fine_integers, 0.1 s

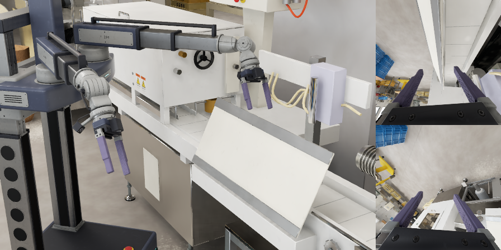R 538 -703 1063, 43 -46 -78, 11 88 -46, 80. L 817 -61 1055, 32 -48 -81, 70 70 -14, 80. Camera 1089 -1865 1664, -27 90 -35, 96 28 -2
53838,-70270,106335,-32,26003,-6748,8000,81654,-6065,105536,9378,24189,-4811,8000

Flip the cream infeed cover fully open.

53793,-70219,103776,-31,25833,-6893,8000,81709,-6032,102914,9315,24023,-4927,8000
